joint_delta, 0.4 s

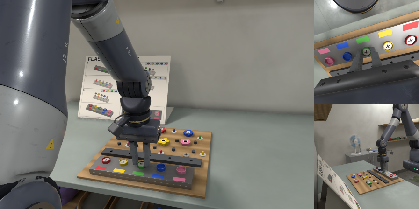R joints 3 35 105 0 40 -3, 440 -18 49, 0 0 -100, 0 100 0, 23. Torso joints 498. Base. Camera -50 -216 417, 90 26 -36, 26 -96 -5

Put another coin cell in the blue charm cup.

R500500500500501500506 B500500500
